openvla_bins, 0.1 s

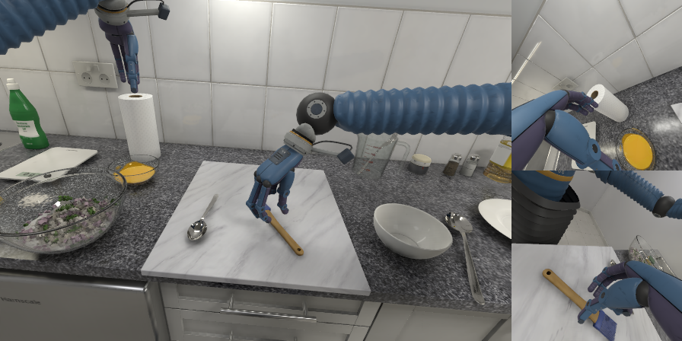R 47 95 559, -1 86 50, -88 23 -41, 36, tips 14 16 145, 24 67 142, 6 67 142, -9 31 70. L -311 -222 619, -6 88 47, 41 45 -79, 116, tips 15 27 139, 23 -111 142, 6 -111 142, -10 -112 137. Camera 400, 6 -88 -47

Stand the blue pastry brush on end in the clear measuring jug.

127 131 130 128 129 128 79 128 128 128 128 128 128 128 128 128 128 128 128 128 128 128 128 128 128 255 128 128 128 128 128 128 128 128 128 128 128 128
